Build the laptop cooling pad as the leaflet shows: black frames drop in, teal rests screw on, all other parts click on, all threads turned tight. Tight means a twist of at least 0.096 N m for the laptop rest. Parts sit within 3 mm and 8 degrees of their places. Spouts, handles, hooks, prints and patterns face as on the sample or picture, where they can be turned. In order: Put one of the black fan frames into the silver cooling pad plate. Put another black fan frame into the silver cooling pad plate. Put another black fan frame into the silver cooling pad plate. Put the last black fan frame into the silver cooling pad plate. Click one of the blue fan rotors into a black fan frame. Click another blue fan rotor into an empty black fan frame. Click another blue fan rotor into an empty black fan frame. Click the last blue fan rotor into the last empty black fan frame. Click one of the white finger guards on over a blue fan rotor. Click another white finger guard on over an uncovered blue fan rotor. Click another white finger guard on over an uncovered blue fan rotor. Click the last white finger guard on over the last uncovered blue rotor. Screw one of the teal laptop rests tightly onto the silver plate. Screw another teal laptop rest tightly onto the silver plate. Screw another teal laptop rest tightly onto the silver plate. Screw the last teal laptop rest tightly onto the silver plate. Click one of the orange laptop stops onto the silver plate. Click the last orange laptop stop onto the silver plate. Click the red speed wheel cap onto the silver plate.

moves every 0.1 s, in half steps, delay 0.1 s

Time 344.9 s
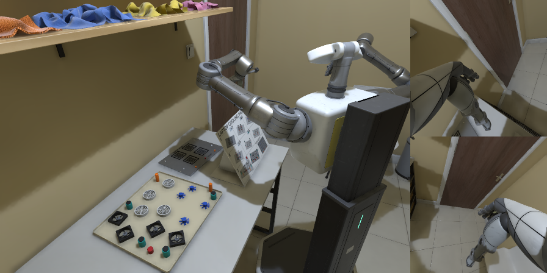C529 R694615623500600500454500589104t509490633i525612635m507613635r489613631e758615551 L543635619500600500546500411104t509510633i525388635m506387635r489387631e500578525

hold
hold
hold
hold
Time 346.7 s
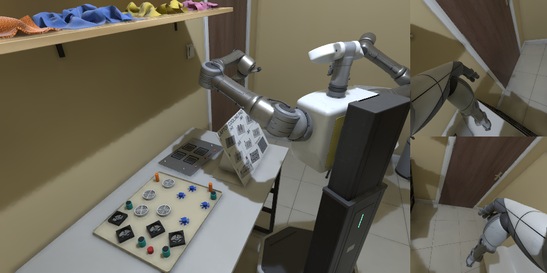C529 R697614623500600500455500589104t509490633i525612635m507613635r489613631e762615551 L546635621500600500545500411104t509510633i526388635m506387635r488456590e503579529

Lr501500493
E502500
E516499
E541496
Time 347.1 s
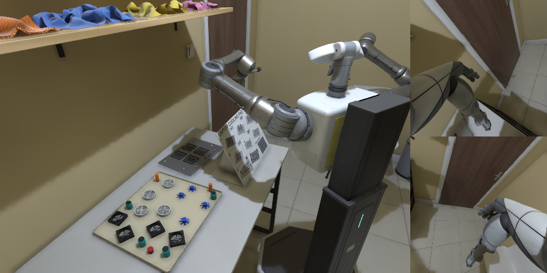C529 R697614623500600500455500589104t509490633i525612635m507613635r489613631e762615551 L546635621500600500545500411104t509510633i526388635m506387635r489457572e503579529

E572494
E602491
E628489
E646487
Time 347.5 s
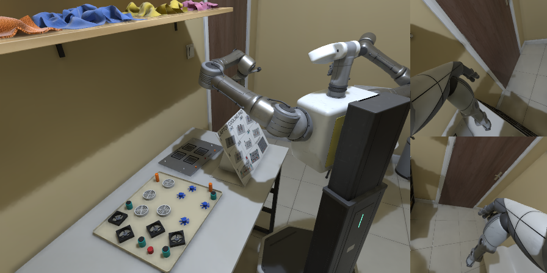C529 R697614623500600500455500589104t509490633i525612635m507613635r489613631e762615551 L546635621500600500545500411104t509510633i526388635m506387635r490457572e503579529

E656486
E656486
E647487
E629489
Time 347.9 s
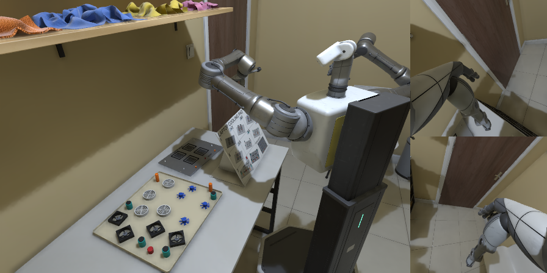C529 R697614623500600500455500589104t509490633i525612635m507613635r489613631e762615551 L546635621500600500545500411104t509510633i526388635m506387635r490457572e503579529

E603491
E571494
hold
hold
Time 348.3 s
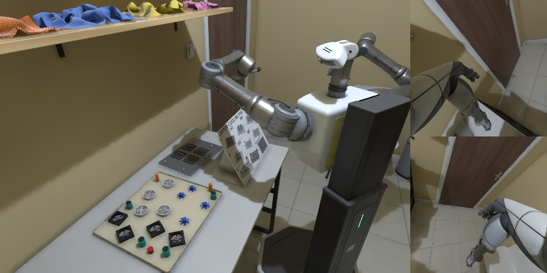C529 R697614623500600500455500589104t509490633i525612635m507613635r489613631e762615551 L546635621500600500545500411104t509510633i526388635m506387635r490457572e503579529

hold
hold
hold
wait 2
L488502484t501495501i500503501m500503500
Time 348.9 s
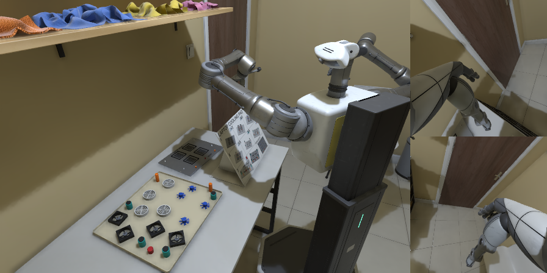C529 R697614623500600500455500589104t509490633i525612635m507613635r489613631e762615551 L546635621500600500545500411104t509510633i526388635m506387635r490457572e503579529

L476506470t501492501i500507501m500506500
L464508456500496500500t502490500i500510500m500509500
L454510444500490500500t502490500i500510500m500511500
L444516430500486500500t502490500i500509499m500511500
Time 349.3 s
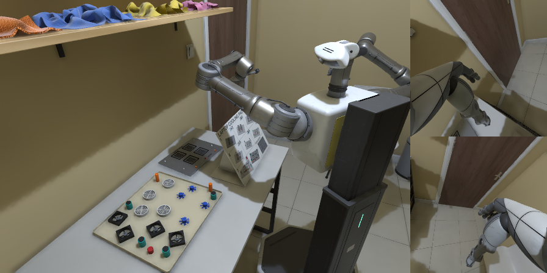C529 R697614623500600500455500589104t509490633i525612635m507613635r489613631e762615551 L542637616500600500546500411092t510502634i526395636m506393635r490457572e499579524

L438518422500486500500t501496500i500504500m500505500
L436520416500484500500t501496500i500504500m500505500
L436520414498482500500t500496500i500502500
L438520414498480500500t501480499i499510500m500510499r500500498
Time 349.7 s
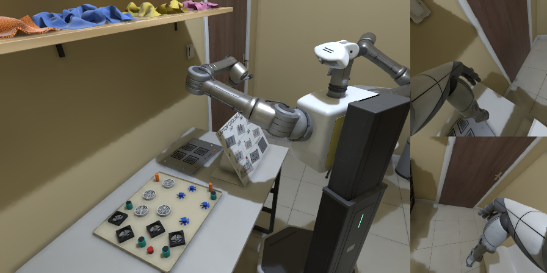C529 R697614623500600500455500589104t509490633i525612635m507613635r489613631e762615551 L529641600500600501556501417075t511494634i526403635m506403635r490457571e488579510

L438520414498480500500t500499500i500502500m500502500r499500500
L438520414498478500500
L438520414498478500500r500500501
L440522412498478500500i500499500
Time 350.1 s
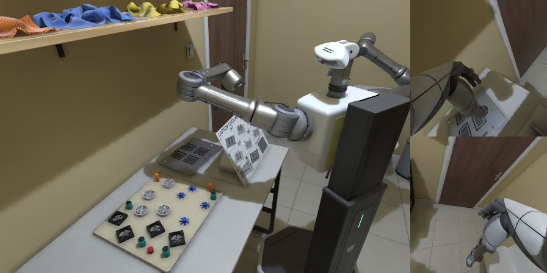C529 R697614623500600500455500589104t509490633i525612635m507613635r489613631e762615551 L515645582500600501568501427064t512488634i525407636m506408635r489457571e480579494

L442520412498476500500
L442520412500474500500e486498424
L442520410500474500500
L444520410498476500500
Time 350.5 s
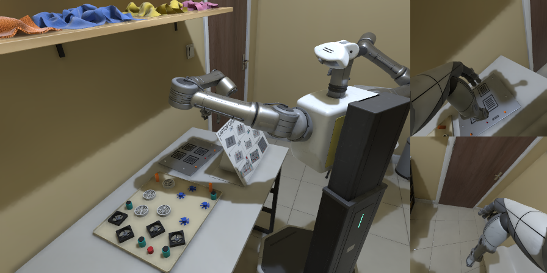C529 R697614623500600500455500589104t509490633i525612635m507613635r489613631e762615551 L502650563500600501580501440069t512492634i525406636m506406635r489456571e475580476

L446522410498474500500
L448522410498474500500
L448520408498474500500
L448520408500474500500
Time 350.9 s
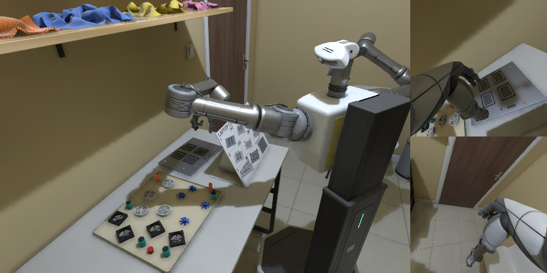C529 R697614623500600500455500589104t509490633i525612635m507613635r489613631e762615551 L490655543500600501590500456069t512492634i525406636m506406635r489456571e474581457

L450520408500472500500
L452520408498474500500
L452520408498474500500
L454522406498474500500
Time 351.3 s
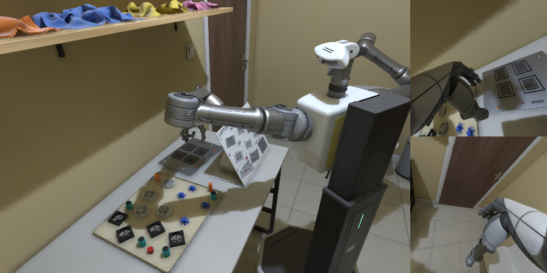C529 R697614623500600500455500589104t509490633i525612635m507613635r489613631e762615551 L480659526500600501596500473069t512492634i525406636m506406635r489456571e477581438

L456520406500474502500
L456520404500474502500
L456520404498474500500
L458520404498474500500
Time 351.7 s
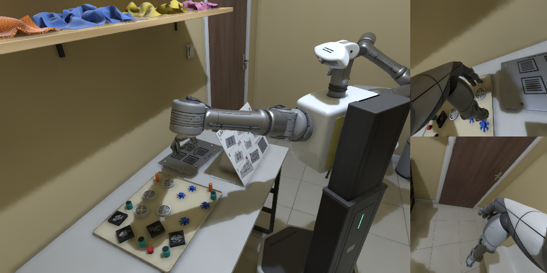C529 R697614623500600500455500589104t509490633i525612635m507613635r489613631e762615552 L469665503500600501600500495069t512492634i525406636m506406635r489456571e484580422

L460520406500474500500e536498444
L460520404500474500500
L460520402500476500500
L462520402498478502500
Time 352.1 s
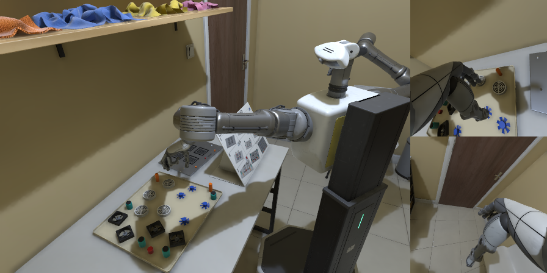C529 R697614623500600500455500589104t509490633i525612635m507613635r489613631e761615552 L459669482500600501599500515069t512492634i525406636m506406635r489456571e493578409

L464518402498478502500
L466520402500478500500
L466520402500478500500e532496470
L468522402500480502500e528498474
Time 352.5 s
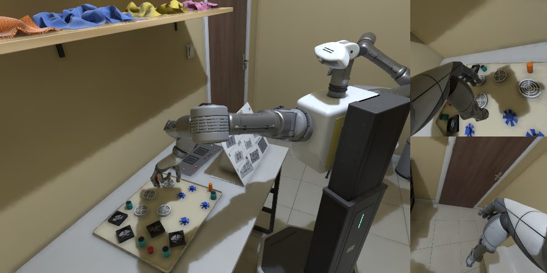C529 R697614623500600500455500589104t509490633i525612635m507613635r489613631e761614552 L451674461500600500595500531069t512492634i525406636m506406635r489456571e501576401

L468526402500482502500e522496482
L470532404500482500500e514496488
L472536408500482500500e506500494
L476538420498486502500e498502500
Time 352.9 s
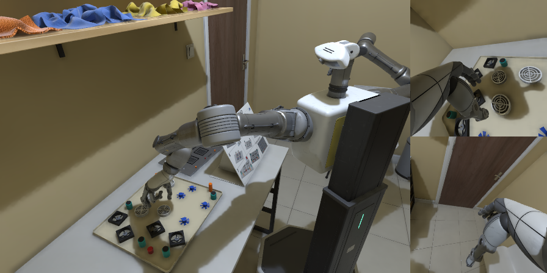C529 R697614623500600500455500589104t509490633i525612635m507613635r489613631e761614552 L444681440500600500590500545069t512492634i525406636m506406635r489456571e506575396

L482540434498488502500
L490540456
L494536472500496500500
L498528486
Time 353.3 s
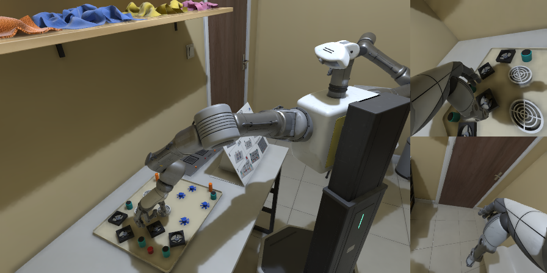C529 R697614623500600500455500589104t509490633i525612635m507613635r489613631e761614552 L439690426500600500585500552069t512492634i525406636m506406635r489456571e504576397

L500518494
L502510500
L502504500
hold
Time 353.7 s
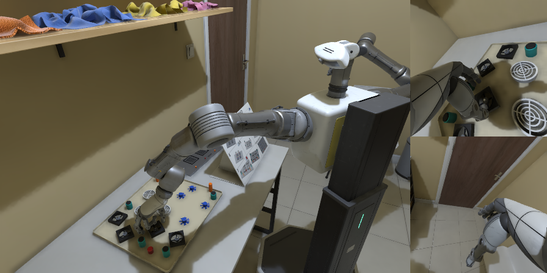C529 R697614623500600500455500589104t509490633i525612635m507613635r489613631e761614552 L439695424500600500585500553069t512492634i525406636m506406635r489456571e501577400

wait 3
L502498498
hold
L502498498
hold
L502498498
hold
L504502498
L508510498500502500500
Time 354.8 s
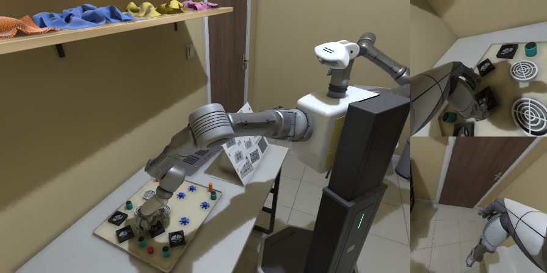C529 R697614623500600500455500589104t509490633i525612635m507613635r489613631e761614552 L439695424500600500585500553069t512492634i525406636m506406635r489456571e501577400

L510516500
L508516500
L506512498
L502508498
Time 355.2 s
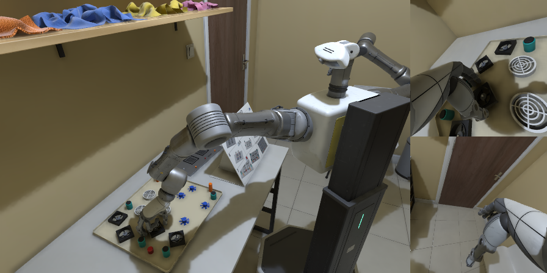C529 R697614623500600500455500589104t509490633i525612635m507613635r489613631e761614552 L441698424500600500585500552069t512492634i525406636m506406635r489456571e499578401

L500504498
L502502498
hold
hold
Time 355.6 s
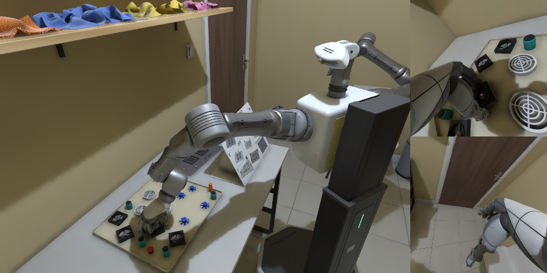C529 R697614623500600500455500589104t509490633i525612635m507613635r489613631e761614552 L441699424500600500585500552069t512492634i525406636m506406635r489456571e498578402

hold
Lt501496500i500503500m500503500
Lt501493500i500506500m500507500
Lt502490500i500510500m500510500
Lt501495500i500505500m500505500
Lt501496500i500505500m500505500
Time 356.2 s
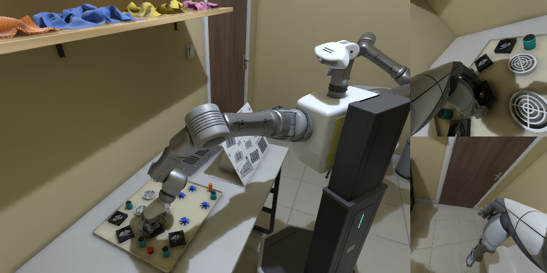C529 R697614623500600500455500589104t509490633i525612635m507613635r489613631e761614552 L441699424500600500585500552056t513485634i525413636m506413635r489456571e498578402

Lt500497500i500501500m500501500
Lt500491499i500504499m500504499r500500497
Lt501485498i499506499m500506498
Lt501485498r500500497
Lt501485498i499508499m500508498r500500497
L500496500t501485498r500500497
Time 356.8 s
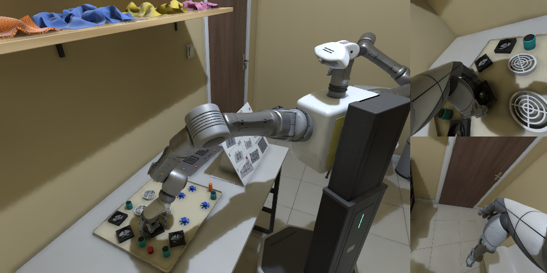C529 R697614623500600500455500589104t509490633i525612635m507613635r489613631e761614552 L441699424500600500585500552053t513484634i525414635m506414635r489456568e498578402

L502482502t501485498m500508499r500500497
L504466508t501485498r500500497e524494478
L506458530500504500500t501485498r500499497e524498476
L510458554500510500500t501485498r500499497e512496490
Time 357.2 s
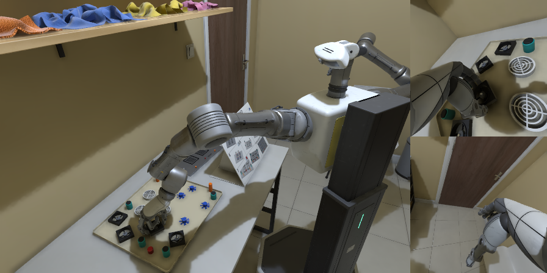C529 R697614623500600500455500589104t509490633i525612635m507613635r489613631e761614552 L441696425500600500585500552053t513484634i525415635m507415635r489456565e501577400

L514466578500514500500t501485498r500499497e496498504
L518476596500518500500t501485498r500499498e484504514
L518484606500522500500t501485498
L520490608500522500500t501485498r500498499
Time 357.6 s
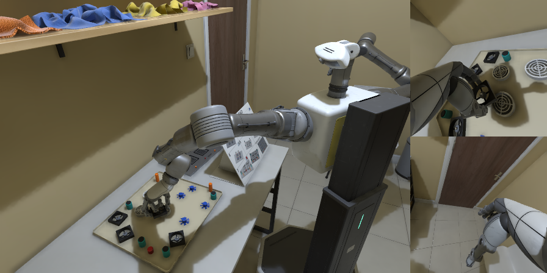C529 R697614623500600500455500589104t509490633i525612635m507613635r489613631e761614552 L444688441500600500590500543053t513484634i525415635m507415635r489455561e500577400

L520494608502524500500t501485498
L520498606502524500500t501485498
L520500606500526500500t500485498
L520498606500528500500t500485498
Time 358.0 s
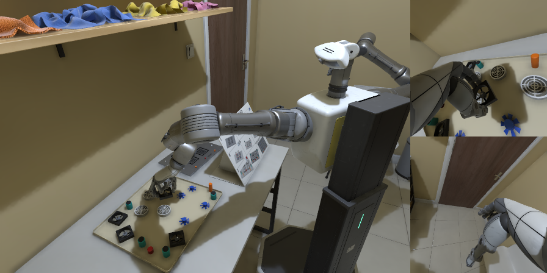C529 R697614623500600500455500589104t509490633i525612635m507613635r489613631e761614552 L448687465499600500596501527053t513484634i525415635m507415635r489453560e492579409

L518498606502528500500t500485498
L520500606502528498500t500485498
L520498606502528498500t500485498
L518498606502528500500t500485498
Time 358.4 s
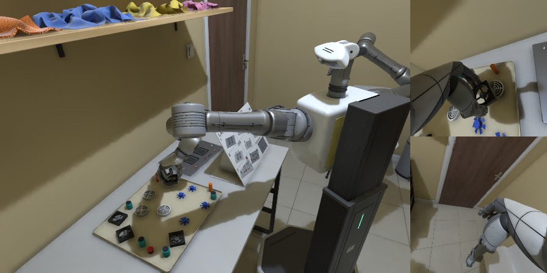C529 R697614623500600500455500589104t509490633i525612635m507613635r489613631e761614552 L452687489500600500600500506053t513484634i525415635m507415635r489453560e483583422

L518498606502528502500t500485498e470508576
L520498608500528500500t500485498e472508580
L520496608500528500500t500485498e476510578
L520500604502528500500t500485498
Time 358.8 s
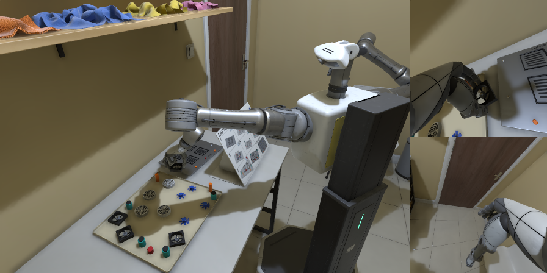C529 R697614623500600500455500589104t509490633i525612635m507613635r489613631e761615552 L456687513500600500599500484053t513484634i525415635m507415635r489453560e476585438

L518498606502526500500t500485498
L518498604502526500500t500485498
L520498606502524500500t500485498
L520500606502524500500t500485498
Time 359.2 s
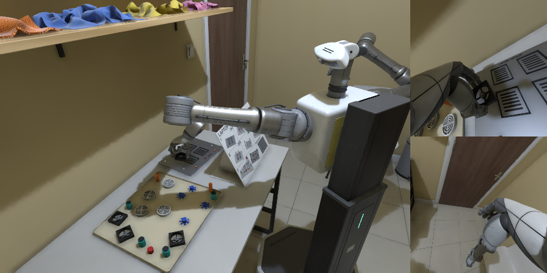C529 R697614623500600500455500589104t509490633i525612635m507613635r489613631e762615552 L460687536500600500594500465053t513484634i525415635m507415635r489453560e473588456

L518502606502522500500t500485498i500507500e500512588
L518504602502520502500t500485498
L516508592502516502500t500485498
L514512578502512500500t500485498
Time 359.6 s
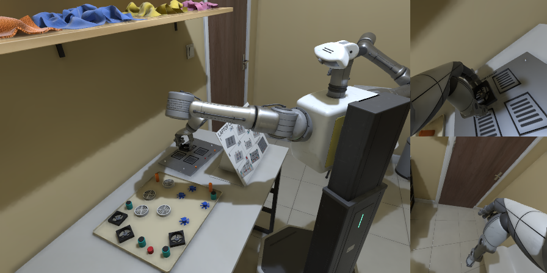C529 R697614623500600500455500589104t509490633i525612635m507613635r489613631e762615552 L465688560500600500586500450053t513484634i526415636m507415635r489453560e473591474

L510516558502508500500t500485498
L506520540502506500500t500485498
L502518520t500485498
L502516506t500485498
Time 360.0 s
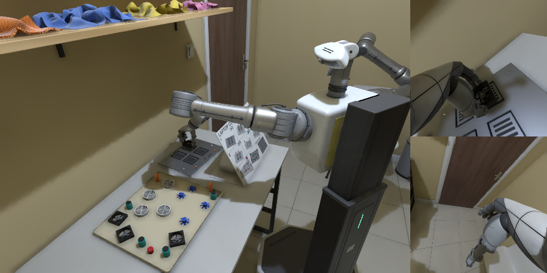C529 R697614623500600500455500589104t509490633i525612635m507613635r489613631e762615551 L467692574500600500582500443053t513484634i526415636m507415635r489453560e474595486

L500510500t500485498
L500504498t500485498
Lt500485498
Lt500485498
